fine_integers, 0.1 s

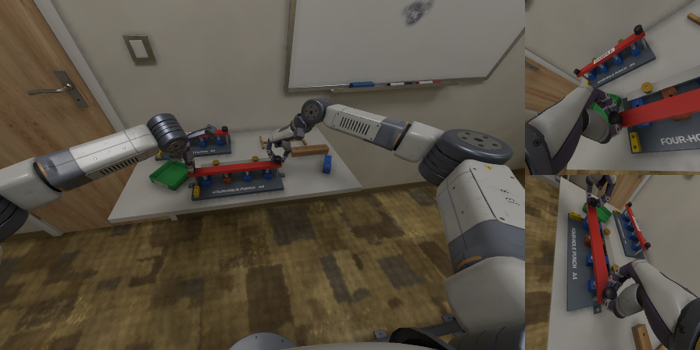R 647 -155 96, 0 -1 -100, 57 82 -1, 20, tips 16 29 124, 24 63 125, 6 64 125, -10 42 56, -22 42 51. L 647 160 95, 0 0 -100, -96 -26 0, 20, tips 14 -29 124, 24 -64 125, 6 -64 124, -10 -43 56, -22 -42 51. Base. Head -9 44. Camera 131 -13 514, 72 -12 -69, -16 -99 0
64739,-15529,9565,-9415,-29959,140,1962,1588,2879,12419,2399,6308,12515,601,6375,12493,-997,4243,5612,-2192,4172,5075,64738,16049,9507,24974,-19053,88,1965,1441,-2928,12374,2398,-6400,12485,551,-6385,12427,-977,-4287,5571,-2199,-4164,5110,0,0,0,-1603,7607

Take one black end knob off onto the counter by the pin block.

64844,-15532,9765,-2981,-31269,6,426,1488,4379,11919,2283,5605,12312,584,5686,12201,-1008,4265,5611,-2134,4127,5122,64854,16135,9707,28400,-13449,87,421,1741,-4828,11774,2198,-5400,12185,551,-5685,12127,-990,-4247,5596,-2138,-4087,5152,-1,-5,-1,-1603,7608
